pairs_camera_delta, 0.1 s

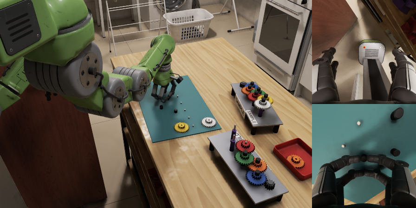R 36 -24 1277, 4 79 61, -57 52 -64, 10, tips 18 -13 130, 18 13 130, -18 6 130, -18 -6 130. L -342 -16 1123, 4 80 60, 90 24 -37, 126, tips 18 74 147, 18 -74 147, -18 -74 147, -18 74 147. Base. Camera 762, -4 -79 -61

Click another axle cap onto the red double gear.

R: position x=+0 y=-11 z=-10 grip=-10 thumb thumb_x=+0 thumb_y=+4 thumb_z=-2 index index_x=+0 index_y=-7 index_z=-3 middle middle_x=+0 middle_y=-6 middle_z=-3 ring ring_x=+0 ring_y=+5 ring_z=-3 | L: position x=+0 y=+0 z=+0 rotation rx=+0.1 ry=+0.0 rz=+0.0 | base forward=+0 left=+0 turn_left=+0.0
